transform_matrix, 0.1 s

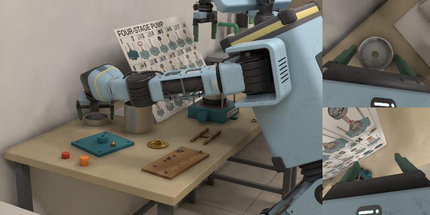R 554 -476 262, -1 0 -100, -35 -94 0, 101. L 729 134 28, 29 -43 -85, -83 -56 0, 110. Base. Camera -400 1586 638, 48 -83 -30, -87 -50 0
right matrix: 0.938 -0.346 -0.008 0.554 -0.346 -0.938 -0.002 -0.476 -0.007 0.004 -1.000 0.262; gripper: 0.101
left matrix: 0.482 -0.825 0.294 0.729 -0.704 -0.565 -0.432 0.134 0.522 0.002 -0.853 0.028; gripper: 0.110
base: 0.000 0.000 0.000

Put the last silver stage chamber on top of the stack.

right matrix: 0.938 -0.346 -0.008 0.554 -0.346 -0.938 -0.002 -0.476 -0.006 0.005 -1.000 0.262
left matrix: 0.488 -0.821 0.298 0.730 -0.699 -0.572 -0.429 0.133 0.523 0.001 -0.853 0.022; gripper: 0.070
